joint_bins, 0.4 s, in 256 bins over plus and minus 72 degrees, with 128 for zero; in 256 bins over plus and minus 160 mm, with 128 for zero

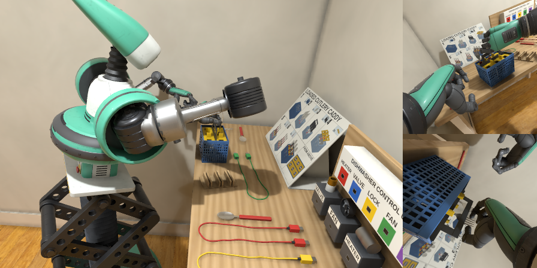R joints 121 22 -118 136 12 -91 33, 468 -2 157, 90 -40 -19, 40 92 -3, 12, tips 18 27 107, 18 64 109, 6 45 66, -10 42 59, -22 41 53. L joints 2 44 21 131 90 -72 -11, 413 202 115, 7 -49 -87, -73 57 -37, 19, tips 16 -23 107, 17 -71 108, 6 -43 74, -10 -41 66, -21 -40 59. Torso joints 209. Base. Camera -120 -855 583, 45 78 -43, 88 -47 7

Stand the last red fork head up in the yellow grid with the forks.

128 128 128 128 128 128 128 53 128 127 128 128 131 127 128 128 133 128 127 131 128 128 130 128 128 128 128 128 128 128 52 128 128 128 128 128 128 128 128 128 128 128 128 128 128 128 128 128 128 128
